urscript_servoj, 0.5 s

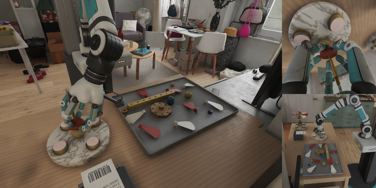R joints 12 25 104 -36 53 105, 563 -228 89, -4 -47 -88, -7 -88 48, 40, tips 0 -30 146, 28 -10 146, 16 22 145, -16 22 145, -29 -9 146. Torso joints 580. Base. Camera 959 -258 431, -68 47 -56, 55 83 3
servoj([0.2125, 0.4277, 1.8129, -0.6260, 0.9313, 1.8258])
rq_move(191)
set_thumb([0.000, -0.030, 0.146])
set_index([0.028, -0.010, 0.146])
set_middle([0.016, 0.022, 0.145])
set_ring([-0.016, 0.022, 0.145])
set_little([-0.029, -0.009, 0.146])
set_torso([0.580])
set_base([0.000, 0.000, 0.0000])

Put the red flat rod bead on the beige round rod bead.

servoj([0.2144, 0.4433, 1.8162, -0.6318, 0.9153, 1.8367])
rq_move(193)
set_thumb([0.000, -0.027, 0.145])
set_index([0.026, -0.009, 0.145])
set_little([-0.025, -0.008, 0.145])
